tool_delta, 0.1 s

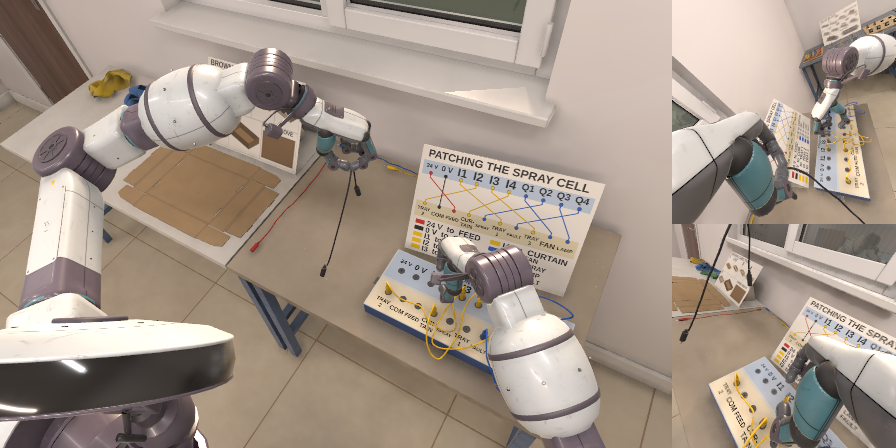R 112 899 524, -25 97 1, 5 1 100, 20, tips 24 30 133, 25 86 135, 9 55 93. L -62 680 682, 2 100 -1, -100 2 -4, 0, tips 24 -49 134, 28 -65 136, 9 -56 79. Base. Camera 1084, -11 78 62, 99 14 0

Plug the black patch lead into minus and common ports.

R500500500500500500501t500500500i500500500m500500500 L541466486501509491500t501494497i501505497m500500501 B500500500
